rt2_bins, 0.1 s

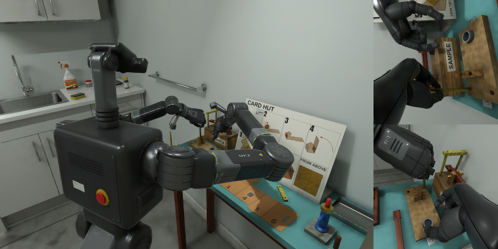R 570 -101 111, -19 38 -91, 90 44 0, 28, tips 15 17 124, 15 77 126, 7 44 74, -10 40 66, -21 39 60. L 636 9 117, 66 14 -74, -21 98 -1, 0, tips 15 -37 125, 16 -57 126, 6 -44 69, -10 -41 61, -21 -40 55. Base. Camera -357 -504 623, 78 47 -41, 50 -87 -5

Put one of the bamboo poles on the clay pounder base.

0 128 128 128 128 128 128 181 128 128 128 128 128 128 128 128 128 128 128 128 128 128 128 128 128 127 127 128 128 254 128 128 128 128 128 128 128 128 128 128 128 128 128 128 128 128 128 128
